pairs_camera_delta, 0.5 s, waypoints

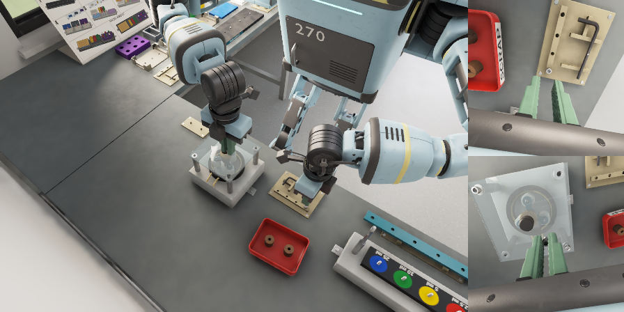R -15 -20 772, 3 60 80, 82 44 -36, 9. L 193 106 787, 4 60 80, 62 -64 46, 18. Base. Camera 781, -3 -60 -80

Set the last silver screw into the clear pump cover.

R: position x=-92 y=-9 z=+21 rotation rx=-1.1 ry=-22.9 rz=-30.4 grip=-9 | L: position x=+3 y=+13 z=+24 rotation rx=+0.2 ry=+0.1 rz=+0.0 | base forward=+0 left=+0 turn_left=+0.0
